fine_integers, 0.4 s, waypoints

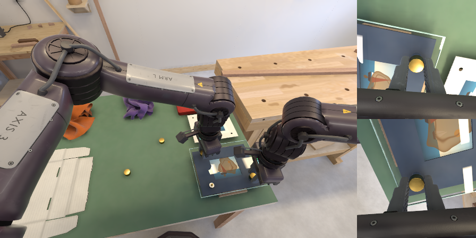R 352 -237 59, 0 0 -100, 100 3 0, 22. L 432 -77 59, 0 0 -100, 95 32 0, 21. Base. Head 2 50. Camera 133 1 602, 64 2 -77, 4 -100 0
35167,-23726,5943,21899,22523,9,2188,43169,-7705,5907,18317,25484,-25,2145,0,0,0,362,8721

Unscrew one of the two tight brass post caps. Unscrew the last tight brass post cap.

35170,-23811,5960,13637,28292,-103,3688,43179,-7730,5921,9319,29985,7,3145,-19,-8,2,357,8721
